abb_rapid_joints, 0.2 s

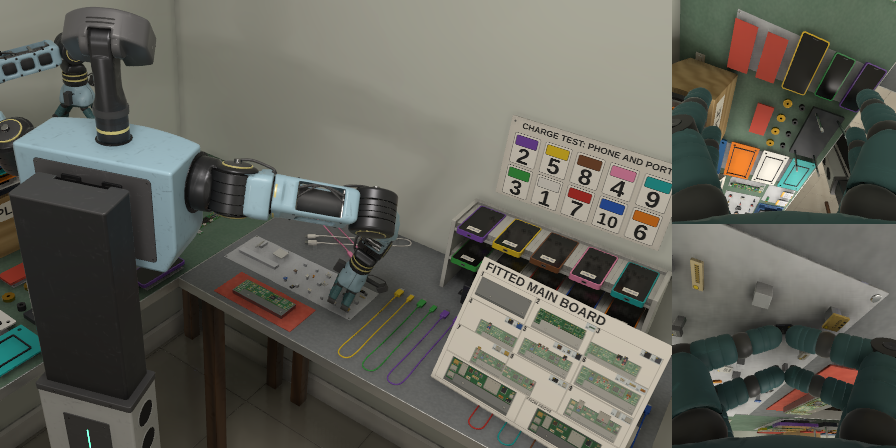R joints 71 77 -116 87 -61 46 -11, 367 -394 853, -1 38 -93, -100 -2 0, 2, tips 19 -9 108, 19 9 108, -19 8 109, -19 -7 109. L joints 116 73 -103 113 101 -98 130, 418 320 1177, 0 0 -100, 0 -100 0, 112, tips 19 66 131, 19 -66 131, -19 -66 131, -19 66 131. Torso joints 821. Base. Camera -1015 -670 1982, 83 18 -53, 25 -96 7
T_ROB_R: MoveAbsJ [71.4,76.7,-115.9,86.9,-61.5,45.8,-11.1], vmax, fine, tool0;
T_ROB_R: g_MoveTo 1.5;
T_ROB_R: Set_thumb [18.6,-8.8,108.2];
T_ROB_R: Set_index [18.6,8.9,108.2];
T_ROB_R: Set_middle [-18.6,7.8,108.7];
T_ROB_R: Set_ring [-18.6,-7.5,108.7];
T_ROB_L: MoveAbsJ [115.5,73.2,-102.5,113.0,101.5,-98.2,129.8], vmax, fine, tool0;
T_ROB_L: g_MoveTo 111.7;
T_ROB_L: Set_thumb [18.6,66.1,131.0];
T_ROB_L: Set_index [18.6,-66.1,131.0];
T_ROB_L: Set_middle [-18.6,-66.1,131.0];
T_ROB_L: Set_ring [-18.6,66.1,131.0];
Set_torso [821.2];
Set_base [0.0,0.0,0.0];

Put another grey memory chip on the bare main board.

T_ROB_R: MoveAbsJ [71.3,76.7,-115.8,86.8,-61.1,45.9,-11.5], vmax, fine, tool0;
T_ROB_R: g_MoveTo 0.0;
T_ROB_R: Set_thumb [18.6,-8.4,108.3];
T_ROB_R: Set_index [18.6,8.0,108.2];
T_ROB_R: Set_middle [-18.6,7.6,108.4];
T_ROB_R: Set_ring [-18.6,-7.4,108.4];
T_ROB_L: MoveAbsJ [115.5,73.1,-102.5,112.9,101.5,-98.2,129.9], vmax, fine, tool0;
Set_base [0.0,0.1,0.0];
